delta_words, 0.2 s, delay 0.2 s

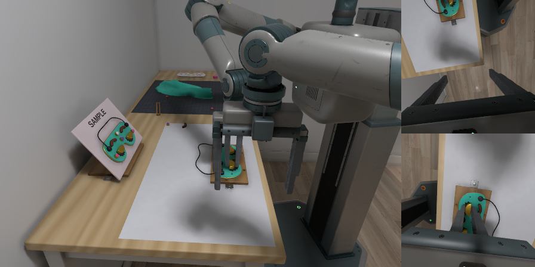R 101 477 709, 0 100 0, -100 0 7, 20. L 104 334 419, 0 100 0, 100 0 -9, 128. Base. Camera 516, 0 47 88, 100 0 0

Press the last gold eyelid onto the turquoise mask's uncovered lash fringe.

R down 14 close 20 L right 0 B500500500
